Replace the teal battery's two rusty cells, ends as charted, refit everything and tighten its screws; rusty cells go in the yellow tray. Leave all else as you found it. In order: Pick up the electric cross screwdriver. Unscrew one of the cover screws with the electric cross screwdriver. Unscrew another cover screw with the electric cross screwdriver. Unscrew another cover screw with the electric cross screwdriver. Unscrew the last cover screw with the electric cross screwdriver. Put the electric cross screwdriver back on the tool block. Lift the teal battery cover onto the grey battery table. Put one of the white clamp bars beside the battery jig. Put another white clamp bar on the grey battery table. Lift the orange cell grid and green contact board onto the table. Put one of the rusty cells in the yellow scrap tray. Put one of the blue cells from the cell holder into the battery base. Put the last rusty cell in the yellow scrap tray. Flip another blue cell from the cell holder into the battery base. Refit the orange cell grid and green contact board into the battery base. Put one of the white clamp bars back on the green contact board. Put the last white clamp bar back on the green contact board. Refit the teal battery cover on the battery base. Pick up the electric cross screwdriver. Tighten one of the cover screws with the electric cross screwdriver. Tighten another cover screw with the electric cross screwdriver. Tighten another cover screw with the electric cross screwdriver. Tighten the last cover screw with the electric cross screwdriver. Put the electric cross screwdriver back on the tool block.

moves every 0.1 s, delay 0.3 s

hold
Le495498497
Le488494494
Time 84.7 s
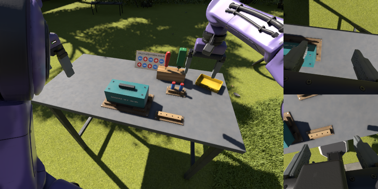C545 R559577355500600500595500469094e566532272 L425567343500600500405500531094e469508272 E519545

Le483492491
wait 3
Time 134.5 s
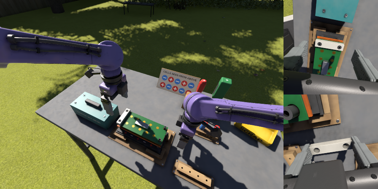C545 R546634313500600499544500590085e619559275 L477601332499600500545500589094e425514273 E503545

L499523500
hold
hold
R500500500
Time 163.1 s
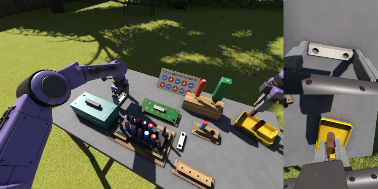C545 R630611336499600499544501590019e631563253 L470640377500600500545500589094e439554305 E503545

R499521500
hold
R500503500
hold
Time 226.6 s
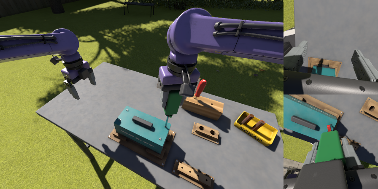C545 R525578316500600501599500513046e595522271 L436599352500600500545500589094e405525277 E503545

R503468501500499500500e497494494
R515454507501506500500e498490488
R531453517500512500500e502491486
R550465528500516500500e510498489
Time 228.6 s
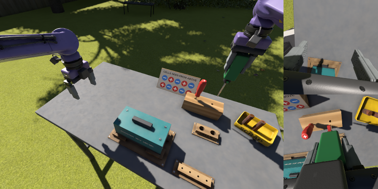C545 R593575356499600498590500457046e605535275 L436599352500600500545500589094e405525276 E503545

R499499499
hold
R499500499
R499507499
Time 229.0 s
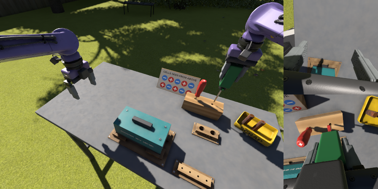C545 R593583356499600498590500456046e608537274 L436599352500600500545500589094e405525276 E503545

R499515499
R499524499
R499530499e509513500
R499534499
R500535499
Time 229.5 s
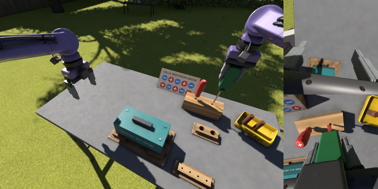C545 R592585355499600498590500456046e608538274 L436599352500600500545500589094e405525276 E503545

R500530499
R500523499
R499512500
hold
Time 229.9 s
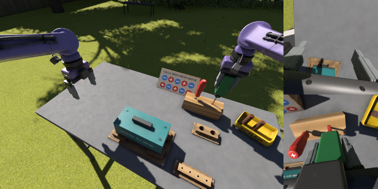C545 R592596355499600498590500456046e611542274 L436598352500600500545500589094e405525276 E503545

hold
hold
R500500499500499500520
hold
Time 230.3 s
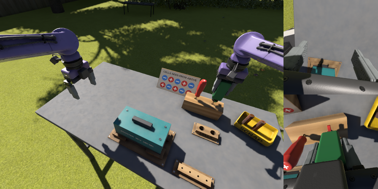C545 R592602355499600498590500456046e612544275 L436598352500600500545500589094e405525276 E503545

hold
R500500500
hold
hold
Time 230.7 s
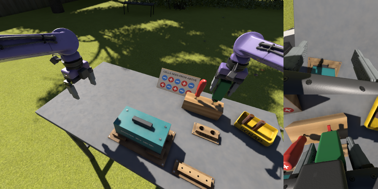C545 R592602355499600498590500457066e612544275 L436598352500600500545500589094e405525276 E503545

R500498500
R500488500
R500476500
R500459501
R501446500e490484499
R501439501
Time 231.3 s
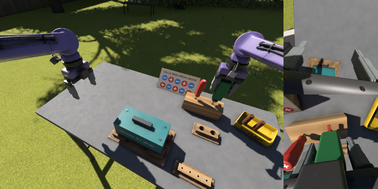C545 R592601355499600498590500457066e612544275 L436598352500600500545500589094e405525276 E503545

R501440500
R501450501
R500463500
R500478500
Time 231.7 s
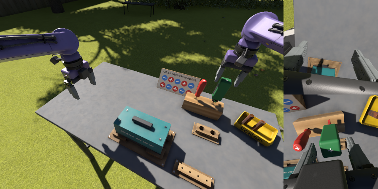C545 R592586355499600498590500457066e609539274 L436599352500600500545500589094e405525276 E503545

hold
hold
hold
hold
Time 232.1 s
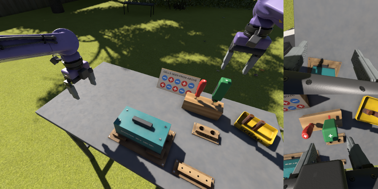C545 R592571356499600498590500457066e604533275 L436599352500600500545500589094e405525277 E503545

hold
hold
hold
hold
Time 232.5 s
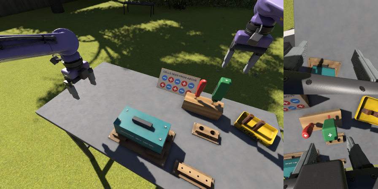C545 R592571356499600498590500457066e603533275 L436599352500600500545500589094e405525276 E503545

hold
hold
hold
hold
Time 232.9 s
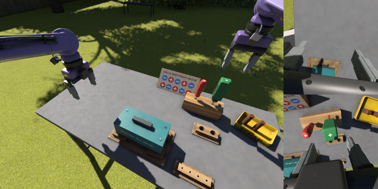C545 R592571356499600498590500457066e603533275 L436599352500600500545500589094e405525276 E503545

done
